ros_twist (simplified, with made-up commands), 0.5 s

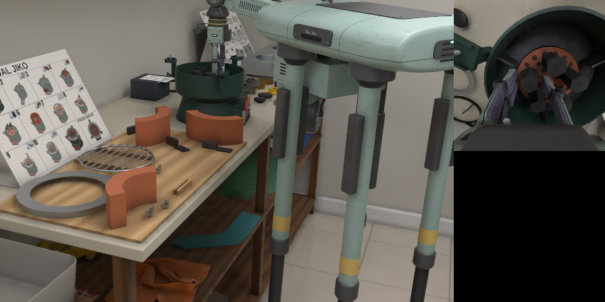R 754 -69 165, 0 0 -100, -70 71 0, 47. Base. Camera -934 1023 606, 78 -53 -35, -55 -83 3

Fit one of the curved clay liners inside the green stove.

twist: {linear: {x: -0.020, y: 0.036, z: 0.064}, angular: {x: 0.00, y: 0.00, z: 0.17}}
gripper: {position: 0.047}
cmd_vel: {linear: {x: 0.000, y: 0.000}, angular: {z: 0.000}}
